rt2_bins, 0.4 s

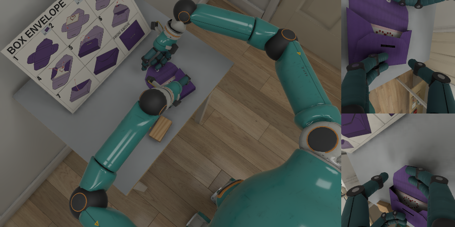R 629 -155 836, 9 59 -81, -10 -80 -59, 37, tips 0 -29 146, 12 22 145, -12 28 147. L 490 -160 852, 11 -58 -81, -3 -81 58, 39, tips 0 29 145, 12 -28 147, -12 -27 146. Base. Camera 258 116 1748, 21 -21 -96, -70 -71 0

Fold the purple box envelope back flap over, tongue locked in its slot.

0 129 128 128 128 136 129 168 128 128 128 128 131 128 128 128 128 128 128 128 128 128 128 154 128 128 128 128 128 128 128 128 128 128 128 128
